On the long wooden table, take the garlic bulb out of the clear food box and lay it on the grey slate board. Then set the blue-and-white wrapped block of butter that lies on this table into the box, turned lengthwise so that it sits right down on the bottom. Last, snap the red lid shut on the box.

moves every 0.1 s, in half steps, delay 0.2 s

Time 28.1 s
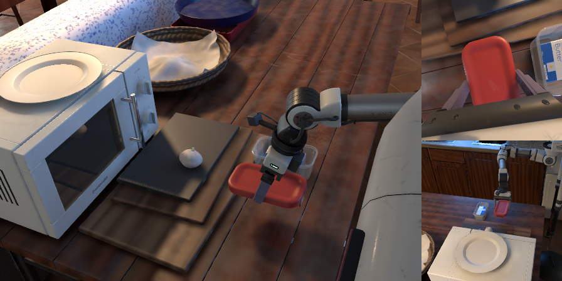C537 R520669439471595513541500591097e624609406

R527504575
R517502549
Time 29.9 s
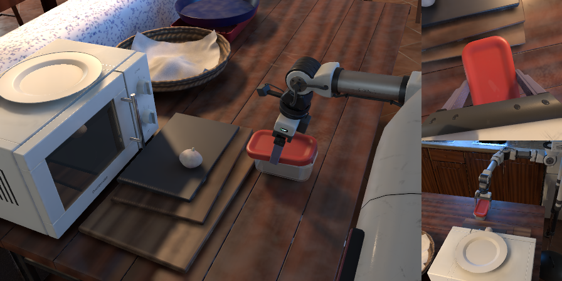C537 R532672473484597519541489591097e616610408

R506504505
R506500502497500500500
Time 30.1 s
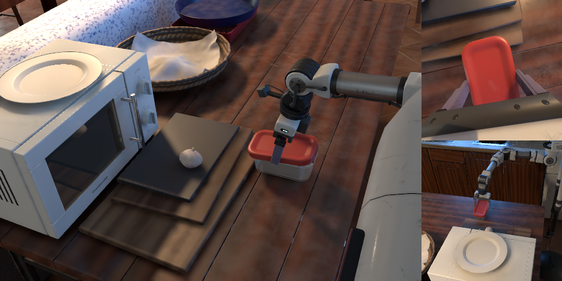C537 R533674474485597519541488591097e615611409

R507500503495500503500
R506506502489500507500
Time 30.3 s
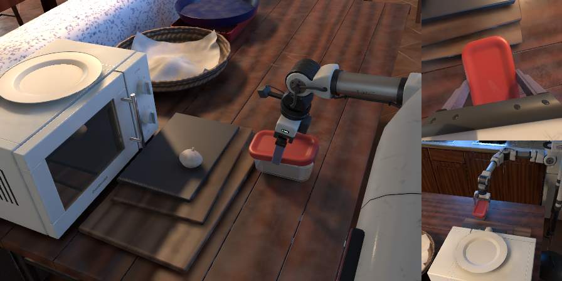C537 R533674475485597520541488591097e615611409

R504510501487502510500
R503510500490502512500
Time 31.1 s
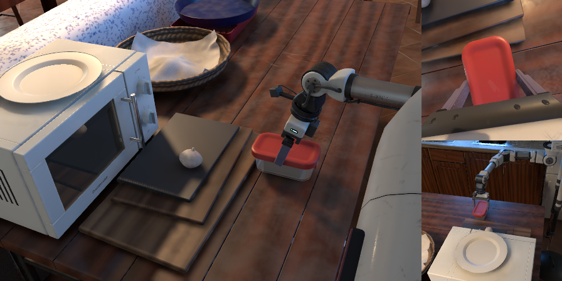C537 R535677475471595513542500591097e620617407

R498526499
R500526497
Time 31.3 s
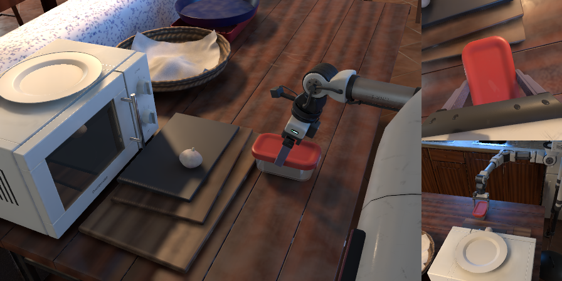C537 R535677475471595514542500591097e621618407

hold
hold
R501512498
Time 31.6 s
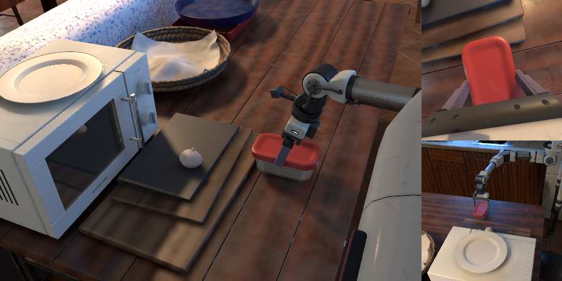C537 R535677475470595514542500591097e620618407

R501498498
R500484500
R500474500
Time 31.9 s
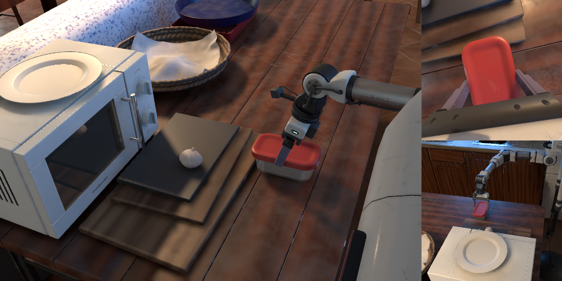C537 R535677475470595514542500591097e621618407

R498474499
hold
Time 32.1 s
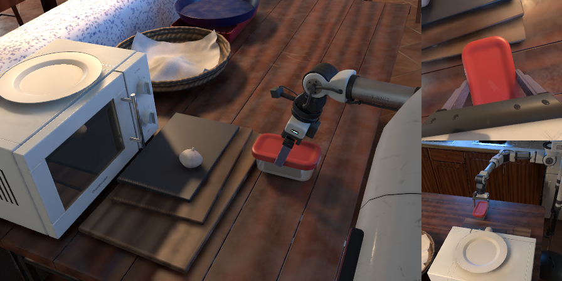C537 R535677475471595513542500591097e621618407

R500494500
hold
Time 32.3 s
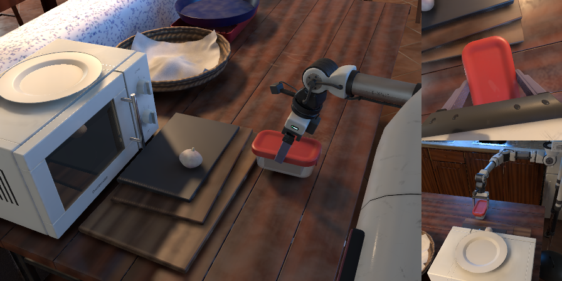C537 R535674475471595513542500591097e620616407

hold
hold
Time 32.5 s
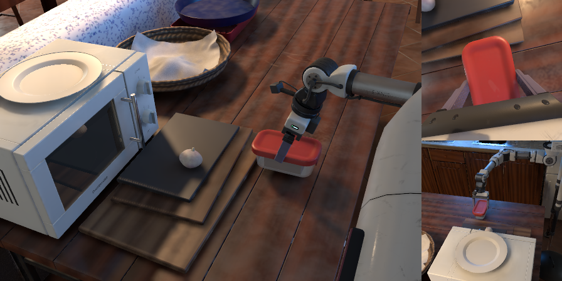C537 R535674475471595513542500591097e620616407

hold
R500506500
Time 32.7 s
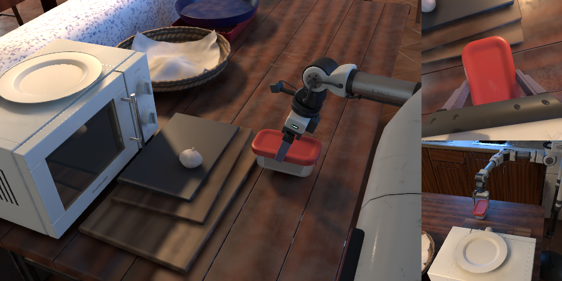C537 R535673475471595513542500591097e620616407

R500516500
R501520498
R501514498
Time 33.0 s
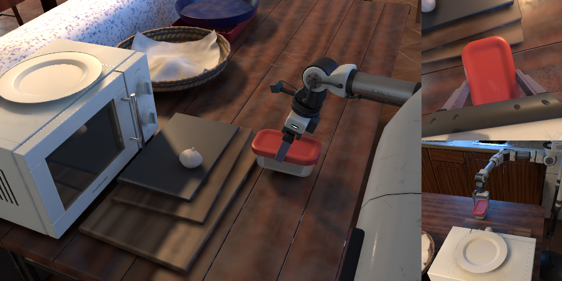C537 R535674475471595513542500591097e620616407

R500506500
hold
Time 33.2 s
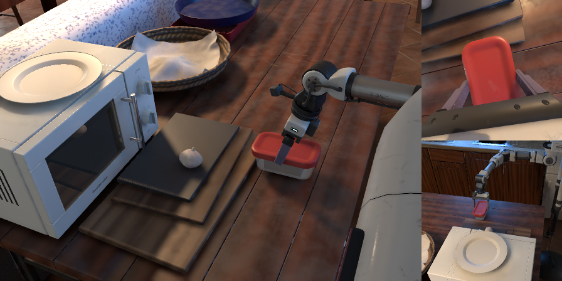C537 R535676475471595513542500591097e620617407

R500500500
hold
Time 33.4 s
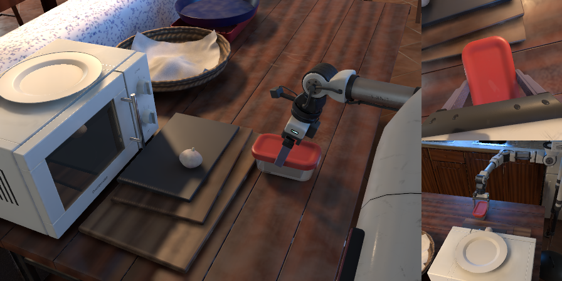C537 R535677475471595513542500591097e621618407

R500502500500500500513
hold
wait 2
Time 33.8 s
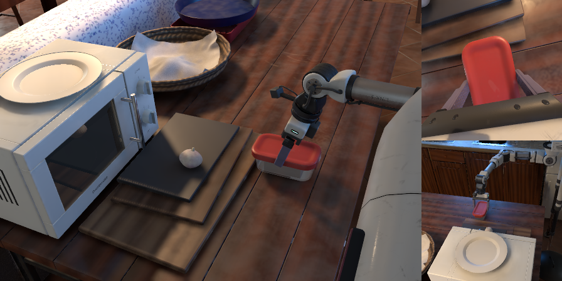C537 R535677475471595513542500591097e621618407

R501498498
R500482500
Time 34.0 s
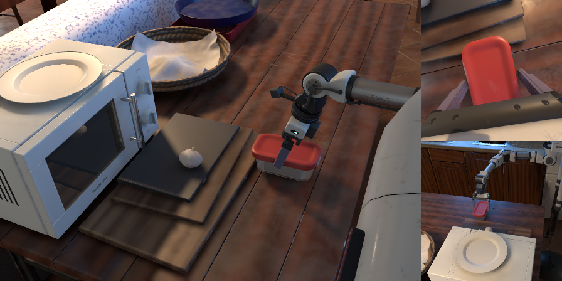C537 R535677475471595513542500591110e621618407

R501462498
R502438491
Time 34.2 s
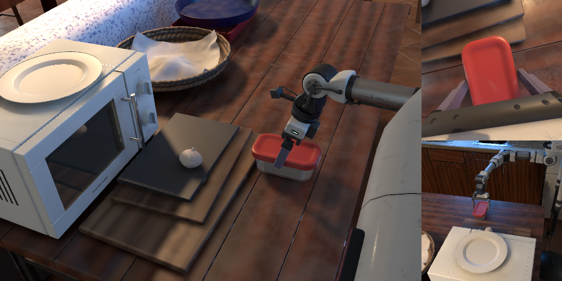C537 R535677475471595513542500591110e621618407

R508422481
R513420467
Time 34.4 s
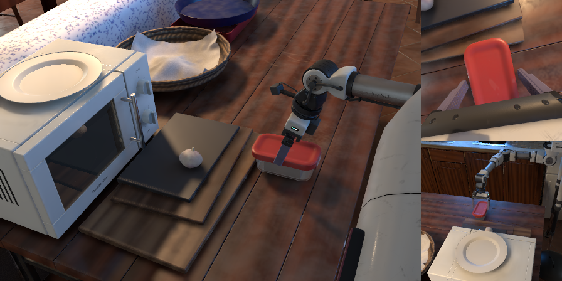C537 R535674475471595513542500591110e621616407

R518432455
R514450460
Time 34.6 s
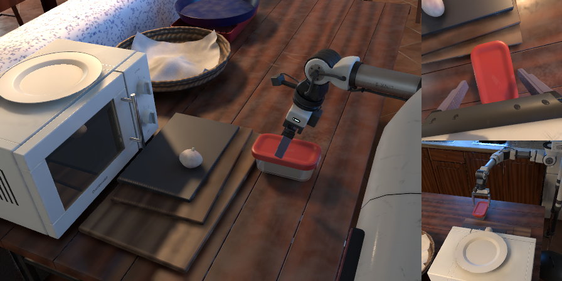C537 R536666473471595513542500591110e622612406

R510466472
R504484485
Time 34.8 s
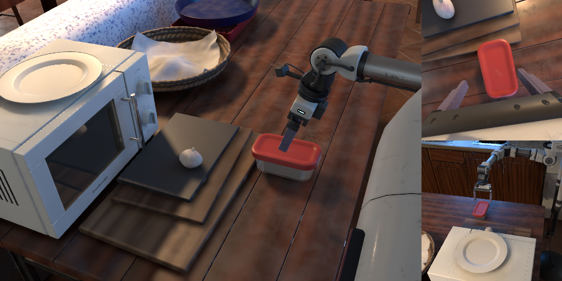C537 R537658468471595514542500591110e626607404

hold
R500500500
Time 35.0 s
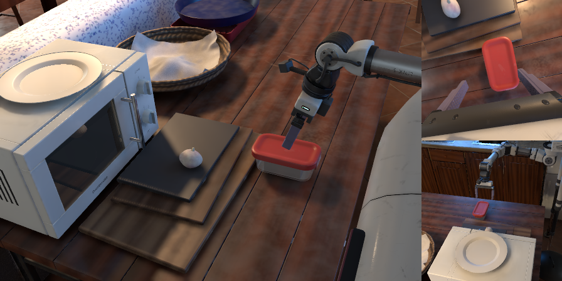C537 R538654465471595514542500591110e629605403

hold
hold
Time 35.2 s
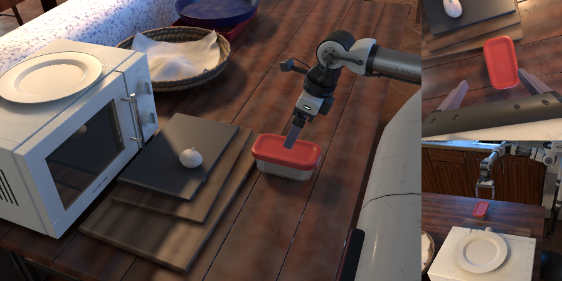C537 R539654464471595513542500591110e629605403

R500500500
hold
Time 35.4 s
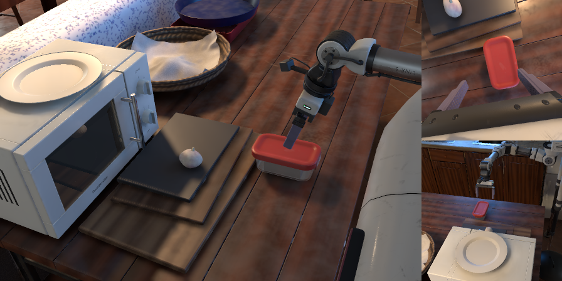C537 R539654464471595513542500591110e629605403

hold
hold
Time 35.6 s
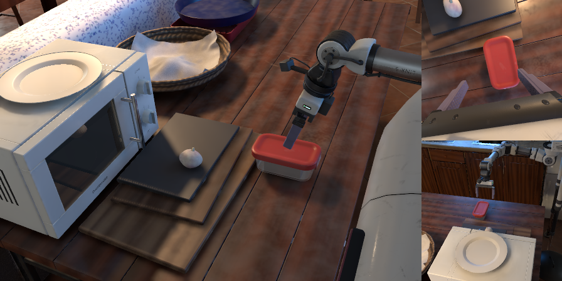C537 R539654464471595513542500591110e629605403

hold
hold
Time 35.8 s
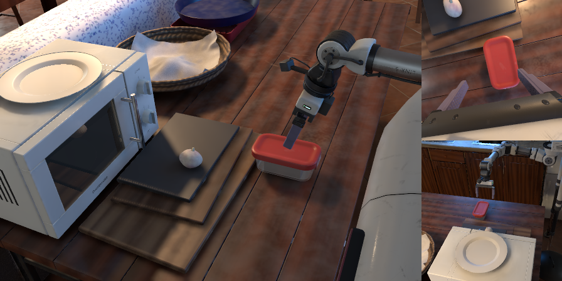C537 R539654464471595513542500591110e629605403

done
